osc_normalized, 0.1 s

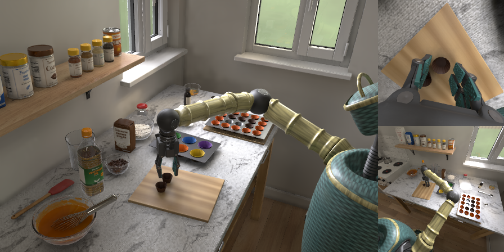R 735 174 69, 1 0 -100, -64 -77 -1, 52. Base. Camera 18 1096 913, 49 -73 -48, -82 -57 4

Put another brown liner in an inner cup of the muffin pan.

[-0.004, -0.008, -0.002, 0.000, 0.000, 0.000, 0.07, 0.000, 0.000, 0.000]
